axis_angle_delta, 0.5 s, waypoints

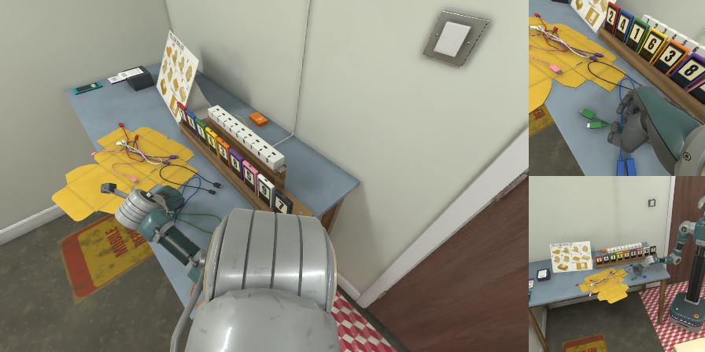R 411 -488 834, 29 -9 -95, -29 -96 0, 7, tips 17 31 107, 18 64 108, 6 43 74, -10 40 66, -22 39 60. Base. Head -85 48. Camera 59 -82 1472, 6 -67 -74, -100 -9 0

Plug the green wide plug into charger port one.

position: 5.4 -1.4 -3.0; rotation: 0.34 0.26 -0.90 1.4; thumb: 0.0 0.0 0.0; index: -0.1 0.0 0.0; middle: 0.0 0.0 0.0; ring: 0.0 0.0 0.0; little: 0.0 0.0 0.0
base: 0.0 0.0 0.0
